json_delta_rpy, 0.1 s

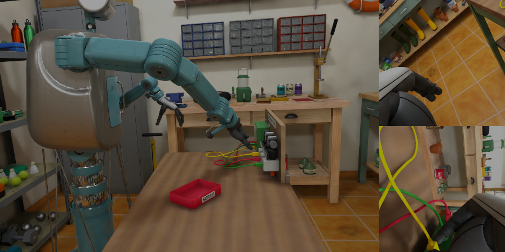R 654 -106 56, 62 -10 -77, 16 99 0, 5, tips 16 33 124, 17 61 126, 7 45 62. L 341 285 87, -11 0 -99, -99 0 11, 96, tips 15 12 123, 21 -106 124, 4 -106 125. Base. Camera 394 -1218 371, 3 98 -20, 100 -4 -6

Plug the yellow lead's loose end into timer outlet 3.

{"right": {"position": {"x": -1.9, "y": 0.1, "z": -0.7}, "rotation": {"roll": 0.0, "pitch": -0.2, "yaw": 0.5}, "grip": 0.07, "middle": {"middle_x": 0.0, "middle_y": 0.0, "middle_z": 1.8}}}
